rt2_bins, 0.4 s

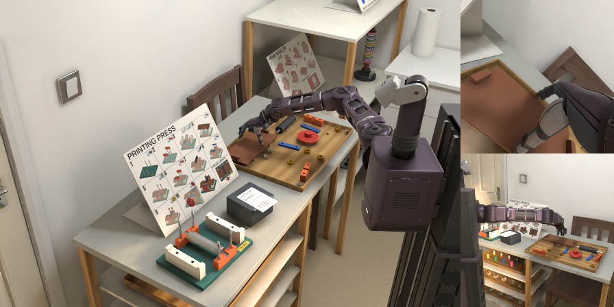R 445 -608 52, 5 -3 -100, 86 -50 6, 81, tips 12 -10 103, 20 87 105, 6 90 105, -9 34 56, -18 34 49. Base. Camera 459 1167 1153, 3 -84 -55, -100 -4 0

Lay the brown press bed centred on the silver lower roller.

0 129 128 127 128 128 128 0 128 128 128 128 128 128 128 128 128 128 128 128 128 128 128 128 128 128
